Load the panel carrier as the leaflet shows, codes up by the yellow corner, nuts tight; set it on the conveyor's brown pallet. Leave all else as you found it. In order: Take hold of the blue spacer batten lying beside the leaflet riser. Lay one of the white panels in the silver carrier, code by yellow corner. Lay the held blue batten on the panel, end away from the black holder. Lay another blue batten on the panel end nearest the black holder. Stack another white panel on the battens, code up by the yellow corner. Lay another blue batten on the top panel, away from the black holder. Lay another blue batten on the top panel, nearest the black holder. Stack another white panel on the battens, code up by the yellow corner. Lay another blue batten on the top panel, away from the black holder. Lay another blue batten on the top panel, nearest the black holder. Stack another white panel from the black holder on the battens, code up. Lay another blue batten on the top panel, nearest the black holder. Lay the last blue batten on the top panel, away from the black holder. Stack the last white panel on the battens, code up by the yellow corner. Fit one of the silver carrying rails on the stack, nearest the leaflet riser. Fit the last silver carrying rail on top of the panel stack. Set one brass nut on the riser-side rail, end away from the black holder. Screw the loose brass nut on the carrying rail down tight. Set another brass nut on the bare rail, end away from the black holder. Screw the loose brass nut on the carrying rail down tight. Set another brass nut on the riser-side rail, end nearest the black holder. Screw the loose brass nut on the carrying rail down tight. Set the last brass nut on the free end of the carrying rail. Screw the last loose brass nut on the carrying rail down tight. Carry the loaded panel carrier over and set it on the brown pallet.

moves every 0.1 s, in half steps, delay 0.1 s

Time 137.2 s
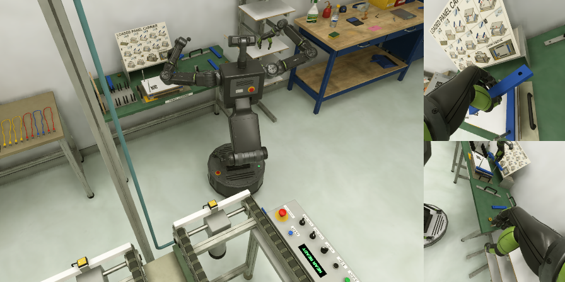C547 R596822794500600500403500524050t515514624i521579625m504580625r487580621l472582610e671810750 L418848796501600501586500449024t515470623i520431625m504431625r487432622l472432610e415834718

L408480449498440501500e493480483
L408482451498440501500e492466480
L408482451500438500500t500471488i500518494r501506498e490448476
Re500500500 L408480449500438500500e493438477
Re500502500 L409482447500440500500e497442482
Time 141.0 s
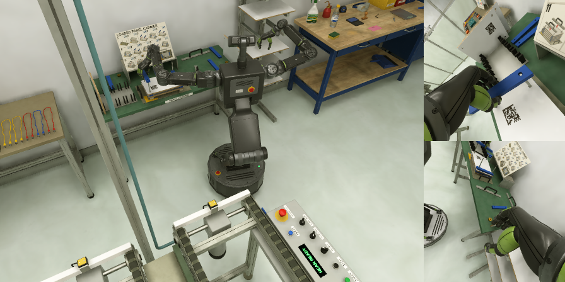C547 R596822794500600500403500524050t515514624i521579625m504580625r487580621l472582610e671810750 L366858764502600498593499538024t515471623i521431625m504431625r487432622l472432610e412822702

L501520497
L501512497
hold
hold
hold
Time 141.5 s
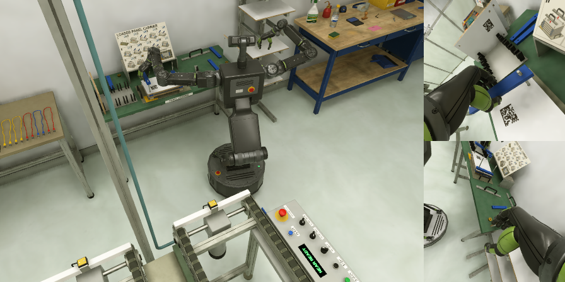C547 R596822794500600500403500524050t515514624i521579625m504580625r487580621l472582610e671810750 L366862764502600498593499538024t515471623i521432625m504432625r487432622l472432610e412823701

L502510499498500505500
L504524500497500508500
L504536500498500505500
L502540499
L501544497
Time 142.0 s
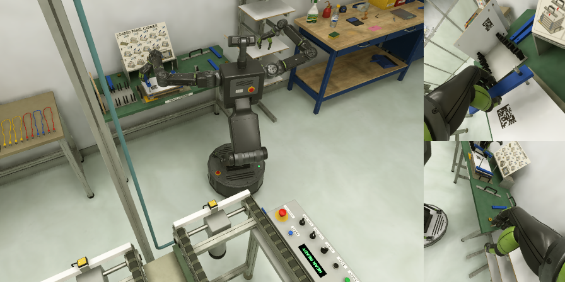C547 R596822794500600500403500524050t515514624i521579625m504580625r487580621l472582610e671810750 L366870764498600497593503538024t515471623i521432625m504432625r487432622l472432610e412825701

L501544497
L502542499
L502536499
L502528499
L502522499
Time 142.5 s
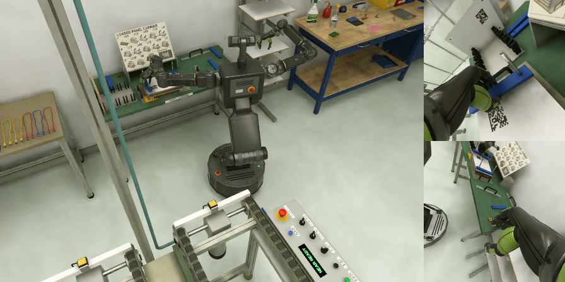C547 R596822794500600500403500524050t515514624i521579625m504580625r487580621l472582610e671810750 L366882764498600497593503538024t515471623i521432625m504432625r487432622l472432610e412827701

L502510499e499494503
hold
hold
L501500497
Lt500478492i500513496m500506498r500504499
Lt500492498i500505499m500502499r500501500
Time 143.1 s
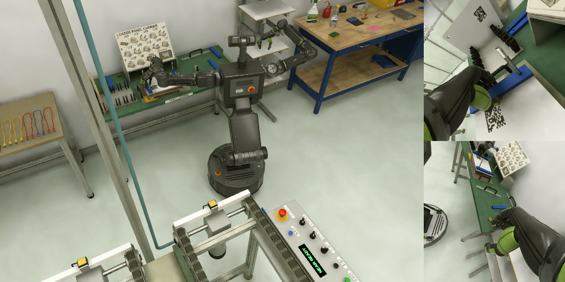C547 R596822794500600500403500524050t515514624i521579625m504580625r487580621l472582610e671810749 L366883764498600497593503538025t515471623i521431625m504431625r487432622l472432610e412826701

Lt500501500i500499500m500499500r500499500l500499500
Lt500503500i500497500m500497500r500497500l500496500
Lt500505500i500495500m500495500r500495500l500494500
Lt500512500i500491500m500491500r500492500l500490500
Lt500514501i500494500m500495500r500494500
Lt500513501i500499500m500498500
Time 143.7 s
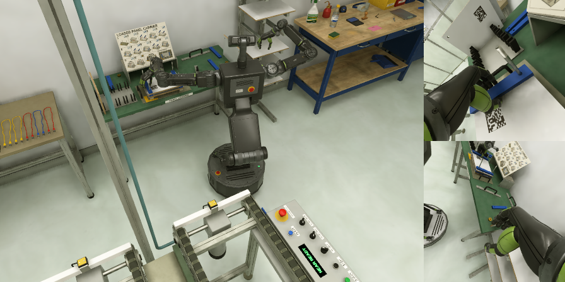C547 R596822794500600500403500524050t515514624i521579625m504580625r487580621l472582610e671810750 L366883764498600497592503538042t515480623i521422625m504423625r487423622l472422610e412826701

L502496499t500510501
L507478501498504501500
L514454503498512501500
L526436505497524499500t500496500
L540426507495536498500t500494500
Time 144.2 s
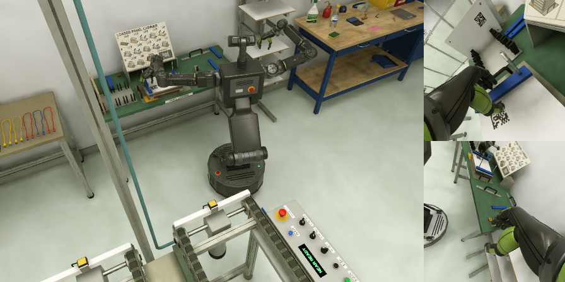C547 R596822794500600500403500524050t515514624i521579625m504580625r487580621l472582610e671810750 L369875765498600496596503529050t515488624i521424625m504423625r487423622l472421610e412824699

L554420515493548499500
L565418521491558499500
L579436534493562499500
L588456546493560499500
L592470555494560500500
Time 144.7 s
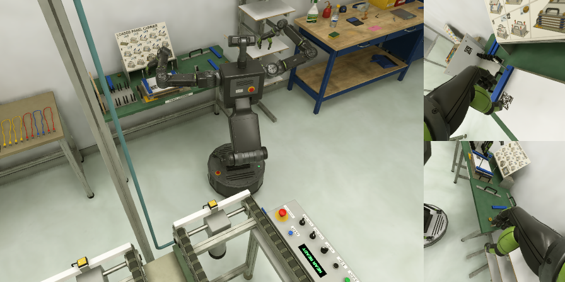C547 R596822794500600500403500524050t515514624i521579625m504580625r487580621l472582610e671810750 L387857772495599490597503477045t515483624i521424625m504423625r487423622l472421610e412822695

L593478559496560502500
L593482559496558502500
L595482558496558502500
Re500502500 L595482556496558502500e503490538
L593482557496558502500
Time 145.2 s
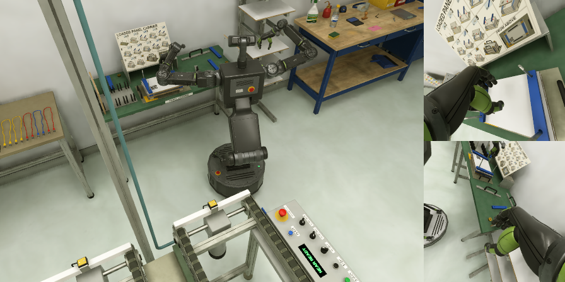C547 R596822794500600500403500524050t515514624i521579625m504580625r487580621l472582610e671810750 L412852789487599491570502428045t515483624i521424625m504423625r487423622l472421610e412821704

L593480559497560503500
L595482558497560503500
L595482556499558503500
L592482555499558503500
L592482555500558504500e517488558
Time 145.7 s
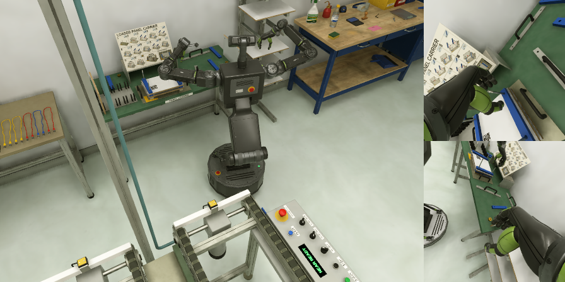C547 R596822794500600500403500524050t515514624i521579625m504580625r487580621l472582610e671810750 L438848805480598497521501402045t515483624i521424625m504423625r487423622l472421610e415820718

L594482554500558504500
L594480554502560504500
L592482555502558504500
L592482555502558504500
L592482555502558504500
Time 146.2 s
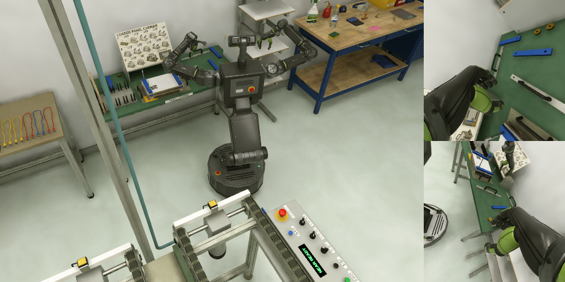C547 R596822794500600500403500524050t515514624i521579625m504580625r487580621l472582610e671810750 L463843821477597509466500406045t515483624i521424625m504423625r487423622l472421610e422817736

L589482554503558503500e541492563
L589482554504558505500e548488564
L589480552504558505500
L587480553505558502500
L576486549505552502500
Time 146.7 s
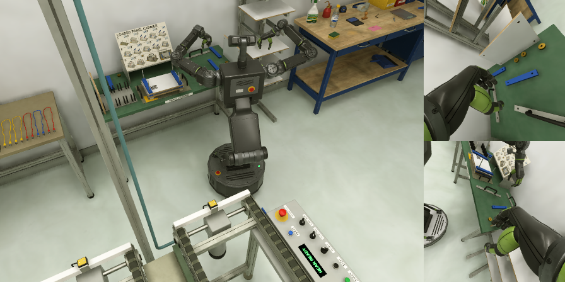C547 R597822794500600500403500524050t515514624i521579625m504580625r487580621l472582610e671810749 L488839837483596522422500438045t515483624i521424625m504423625r487423622l472421610e436816754

L563488537503542503500
L534492519503524501500
L510494502
hold
hold
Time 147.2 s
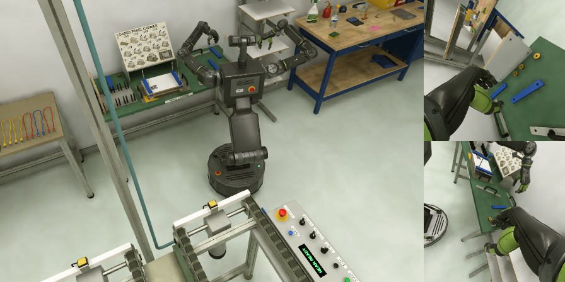C547 R597822794500600500403500524050t515514624i521579625m504580625r487580621l472582610e671810749 L497837843487595527411500455045t515483624i521424625m504423625r487423622l472421610e444816761

hold
hold
L497500499
L496500500
hold
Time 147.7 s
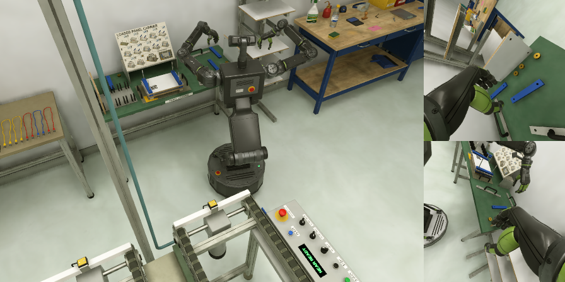C547 R597822794500600500403500524050t515514624i521579625m504580625r487580621l472582610e671810749 L497837843487595527411500455045t515483624i521424625m504423625r487423622l472421610e444816761

L497498497
hold
hold
B501497500
B502487500
B505474499
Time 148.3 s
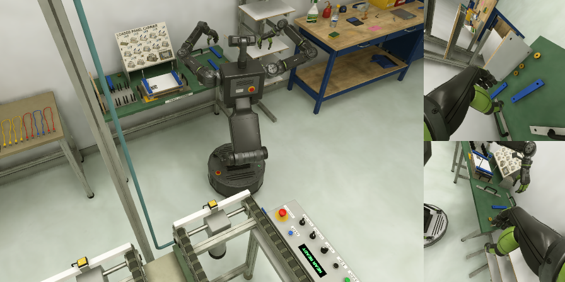C547 R597822794501600500403501524050t515514624i521579625m504580625r487580621l472582610e673810750 L498837843487595527411501455045t515483624i521424625m504423625r487423622l472421610e446816762

B507462499
B509454498
B509450498
B509451499
B508456499
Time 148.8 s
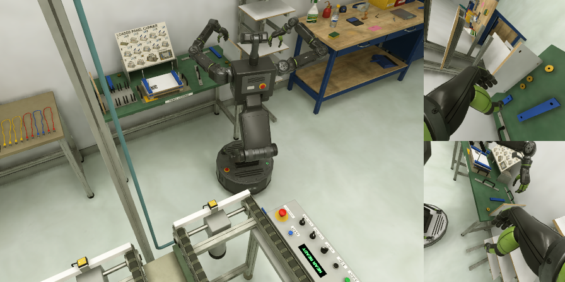C547 R623823804500600500403500524050t515514624i521579625m504580625r487580621l472582610e696810759 L523838853486595527411500455045t515483624i521424625m504423625r487423622l472421610e469816771

B507466499
B504478499
B502491500
hold
hold
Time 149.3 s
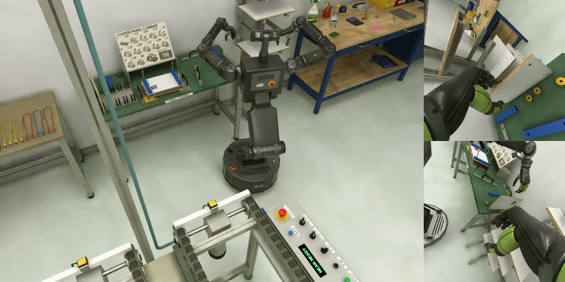C547 R632822808500600500403500524050t515514624i521579625m504580625r487580621l472582610e706810763 L532837857487595527411500455045t515483624i521424625m504423625r487423622l472421610e478816775

hold
hold
hold
hold
hold
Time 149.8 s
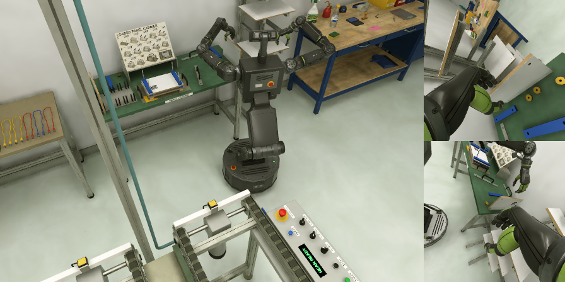C547 R632823808500600500403500524050t515514624i521579625m504580625r487580621l472582610e706810762 L533837857487595527411500455045t515483624i521424625m504423625r487423622l472421610e479816775

hold
L508502514
R499498498 L523506534
L532512545
L531516548503498501500
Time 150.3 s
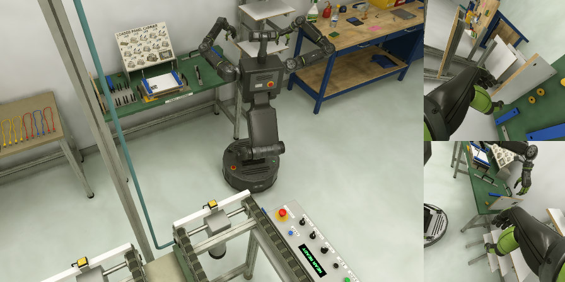C547 R632822808500600500403500524050t515514624i521579625m504580625r487580621l472582610e706810762 L537839864487595527411500455045t515483624i521424625m504423625r487423622l472421610e486816780

L523524536
L511526521
L501516508
hold
hold
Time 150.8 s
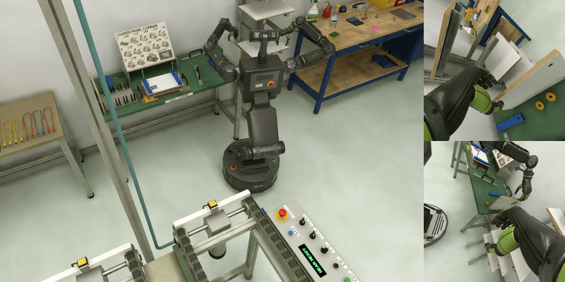C547 R632822808500600500403500524050t515514624i521579625m504580625r487580621l472582610e706810762 L540844870486595528411500455045t515483624i521424625m504423625r487423622l472421610e492818783

hold
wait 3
L498496496
hold
hold
L498498496
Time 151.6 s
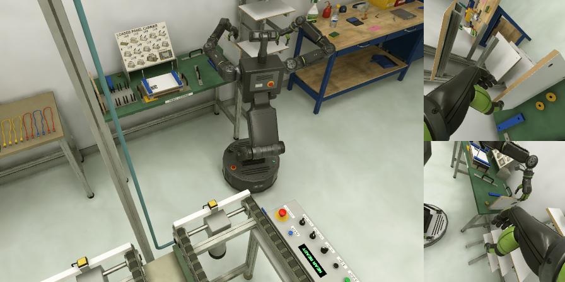C547 R632822808500600500403500524050t515514624i521579625m504580625r487580621l472582610e706810762 L540844870486595528411500455045t515483624i521424625m504423625r487423622l472421610e492817783

hold
L496510495t500495500i500504500m500505500r500506500l501504500
L491532493499502498500
L490546491i500504500m500505500r500506500
L493546494t500496500i500504500m500505500r500504500l500503500
L497542497t500496500i500504500l500503500
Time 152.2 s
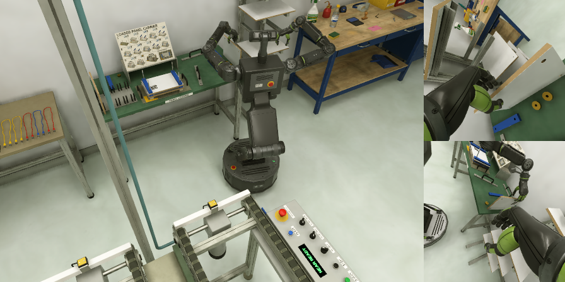C547 R632822808500600500403500524050t515514624i521579625m504580625r487580621l472582610e706810762 L539853869487595528411501455034t515478624i521429625m504429625r487430622l473425610e489823782

L499538498t500499500i500499500m501500500l500504500
L498528496t500491498i500504499m500502499e498508501
Lt499500500i500499500m500501500
L497498497500500500500t500492498i500504499m500503499
Lt501486496i500508499m500504499
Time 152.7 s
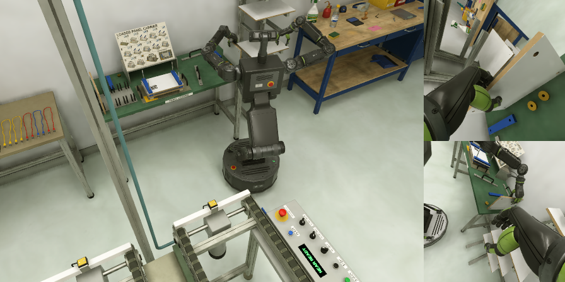C547 R632822808500600500403500524050t515514624i521579625m504580625r487580621l472582610e706810762 L539859869487595527410501455026t515473624i521432625m504432625r487431622l473429610e488825782

Lt500502501i500500501m500499501
Lt500496500i500501500m500501500r500505500l500505500
Lt502484494i500508497m500506498r500507500l500507500
Lt505465483i499519493m500512496
Lt499507502i500500501m500503501r500506499l500506500
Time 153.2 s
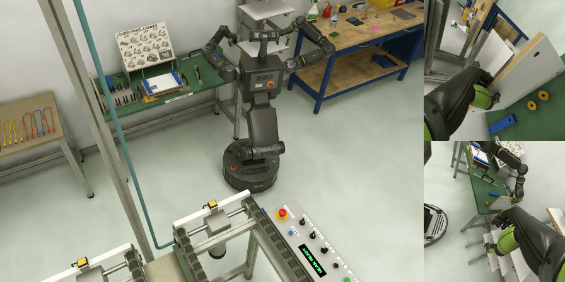C547 R632822808500600500403500524050t515514624i521579625m504580625r487580621l472582610e706810762 L539859869487595527410501455007t516459621i521438624m504437624r487436622l473435610e488825782

Lt500500501i500501501m500500501r501503499l500501500
Lt502483493i500509497m501504498r501504499
Lt505466481i500517493m501508496
Lt505467481i500518492r500504498
Lt504467481i499520492m500511496r500508497l500502500
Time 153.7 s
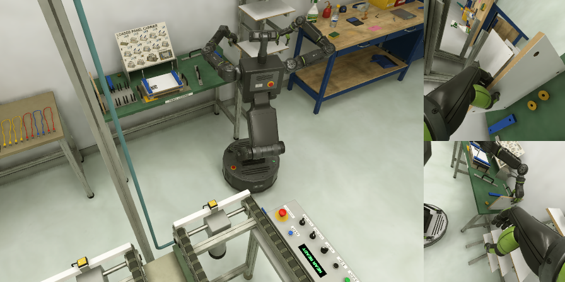C547 R632822808500600500403500524050t515514624i521579625m504580625r487580621l472582610e706810762 L539859869487595527410501456006t516459621i522439624m505438624r488438622l472436610e488825782

Lt504468482
Ll500503500
Lt505467481
Ll501503499
L499482498
L499456498
L496430495503498497500
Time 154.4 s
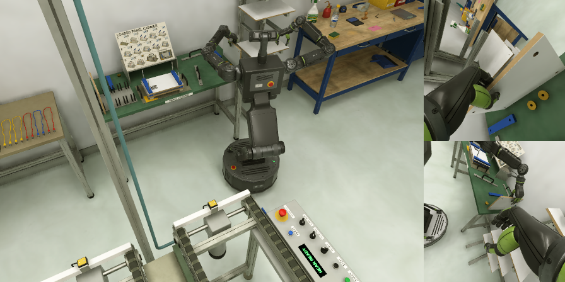C547 R632823808500600500403500524050t515514624i521579625m504580625r487580621l472582610e706810762 L539857869487595527410500456005t517459622i519438625m504439624r487441621l473440609e489824782

L492418486505496496500t502469482i501524490r501503499
L475426471509490490500t500471482i501527488
L455442454514482481500
L434454439522474474500t498470482i496525489
L423462428527468471500e387522399
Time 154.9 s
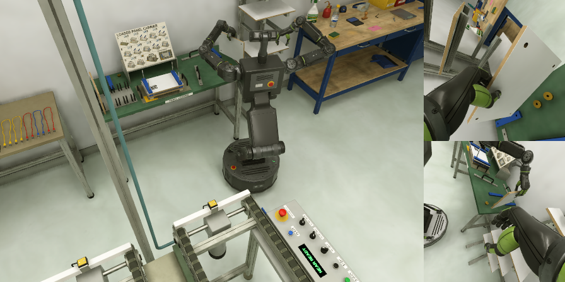C547 R632822808500600500403500524050t515514624i521579625m504580625r487580621l472582610e706810762 L532840862493594534416513447004t520458621i521437625m504440624r488443620l473441609e473822771

L420468421531468470500
L424470416533468471500t498470482i500526488r500502500
L425468418535468475500
L429468421537468478500t497471483m501510495
L429472423537468480500
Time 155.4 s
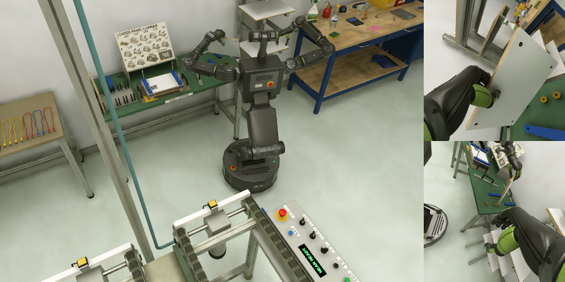C547 R632822808500600500403500524050t515514624i521579625m504580625r487580621l472582610e706811762 L511832843501579561443550435004t519457621i519436625m504440624r488443621l473441609e451828737

L429474423538468482500
L430476429536472487500
L434484439529478492500t497471483
R501498497 L435490447526480494500
L430496451522482495500t496472484
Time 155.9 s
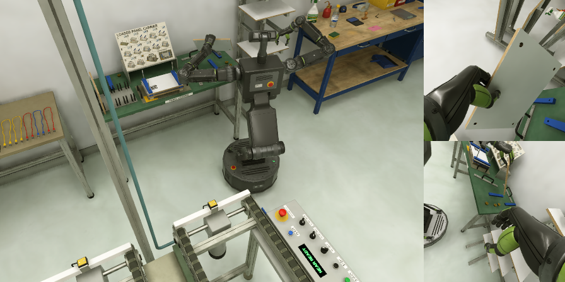C547 R632822808500600500403500524050t515514624i521579625m504580625r487580621l472582610e706810763 L492826825491557582466575444004t518457621i519436625m504439625r488442621l473441609e446826706

L426498452518486497500
L424502451518486497500
L422504448521486498500
L421506446522486500500
L417512441523484499500
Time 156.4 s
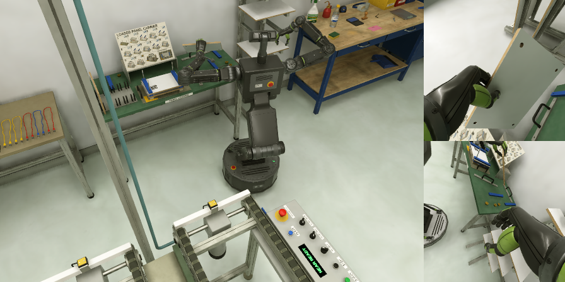C547 R632822808500600500403500524050t515514624i521579625m504580625r487580621l472582610e706810763 L471827812481543588475585453004t518457621i519437625m504439625r487442622l473440609e452813685

L417516439528482499500t495472484
L417518435530482500500
L417520435529484503500
L418520437528484504500
L418520437530482505500
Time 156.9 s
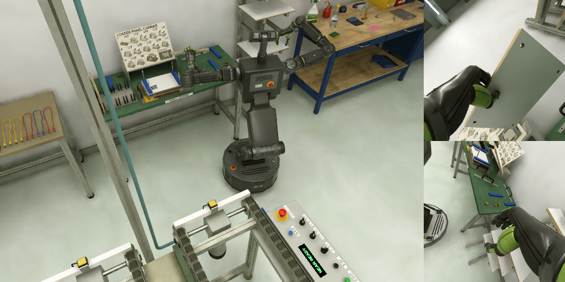C547 R632822807500600500403500524050t515514624i521579625m504580625r487580621l472582610e706810763 L448833795467522592480593470005t517458621i519437625m504439625r487441622l472439609e456810677

L416522437531482507500r501505498l502503499
L417522439529482507500
L417520439529482507500t495472485
L416520437528482510500
L416520437528482510500
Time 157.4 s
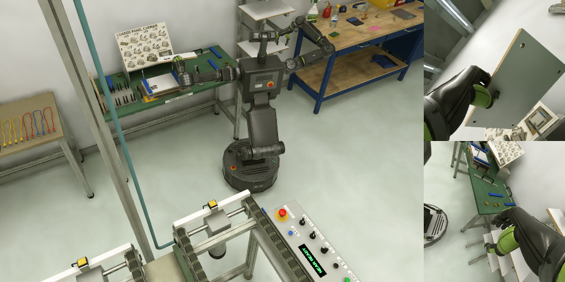C547 R631822807500600500403500524050t515514624i521579625m504580625r487580621l472582610e706810763 L425839778453498588477597490005t516458621i519437625m504439625r488441622l473439609e453813680

L417522439528482510500
L419524440529482512500
L426526446526482511500
L445532462519486509500
L469534476514490507500
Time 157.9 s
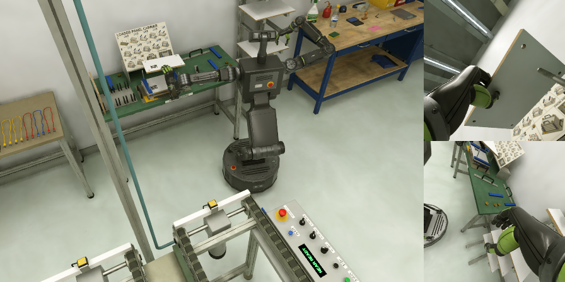C547 R631822807500600500403500524050t515514624i521579625m504580625r487580621l472582610e706810763 L403846761442476578469595507005t516458621i519437625m504439625r488441622l473439609e449823692

L487518490
hold
hold
hold
hold
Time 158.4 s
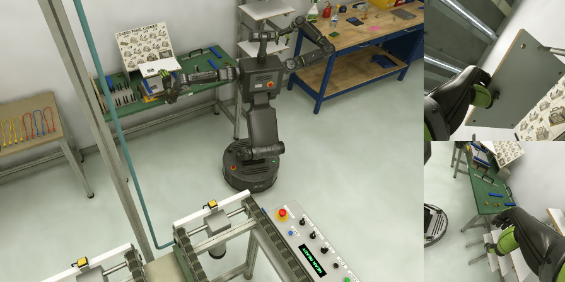C547 R631822807500600500403500524050t515514624i521579625m504580625r487580621l472582610e706810762 L400850759440472575467594509005t516458621i519437625m504439625r488441622l473439609e448825696

L503496501505500502500
L505494502
hold
hold
hold
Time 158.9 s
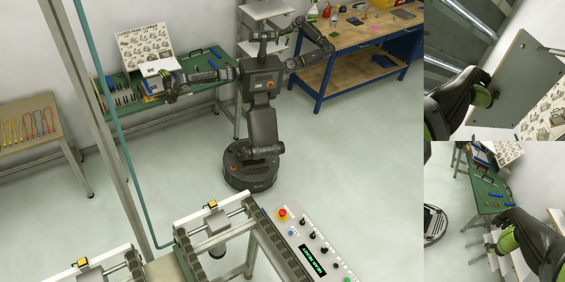C547 R631822807500600500403500524050t515514624i521579625m504580625r487580621l472582610e706810763 L400850760440471575467594510005t516458621i519438625m504439625r488441622l473439609e448826696

hold
L503494501
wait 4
Le500496504
hold
L503494501e500498504
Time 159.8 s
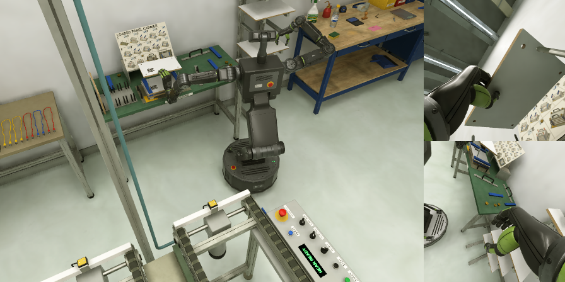C547 R631822807500600500403500524050t515514624i521579625m504580625r487580621l472582610e706810763 L400850760440471575467594510005t516458621i519437625m504439625r488441622l473439609e448825696

Le500496504
Le500498504
Le497498503
Le499498503
Le499498503
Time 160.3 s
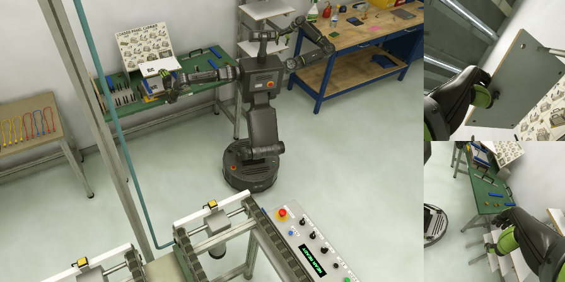C547 R631822807500600500403500524050t515514624i521579625m504580625r487580621l472582610e706810762 L400850760440471575467594510005t516458621i519438625m504439625r488441622l473439609e448825697

Le499498503
Le499498503
Le499498503
L503494501e499500503
Le499500503
L504498500e499502503
L505508502505498502500e498512510
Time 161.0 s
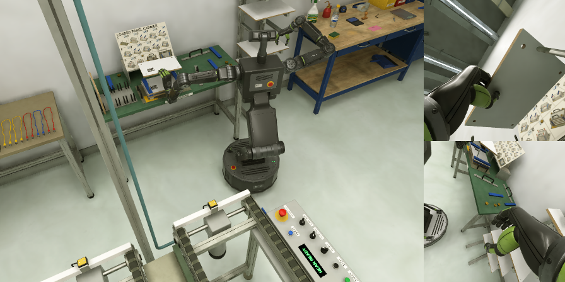C547 R631822807500600500403500524050t515514624i521579625m504580625r487580621l472582610e706810762 L401850760440471575467594510005t516458621i519438625m504439625r488441622l473439609e448825697

L505520502507496501500t495472485r500506497l503502499e497522519
L505526502507496501500
L506526500510496502500
L506516500
Re499502503 L504500498i501525488l501501499e501510497
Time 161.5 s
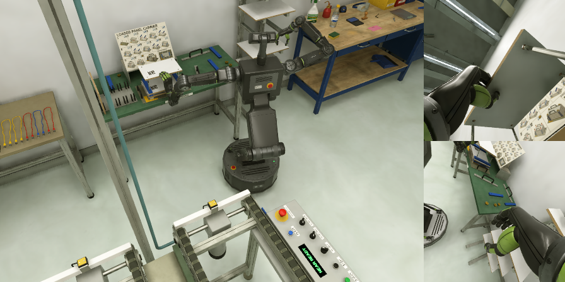C547 R631823808500600500403500524050t515514624i521579625m504580625r487580621l472582610e705813764 L401857760438468572466593513005t515458621i519438625m504439625r487441622l474438609e447833699

Re508474488
hold
Le503506503
Re506502504 Lt496472485i499523489l501502500e508516484
hold
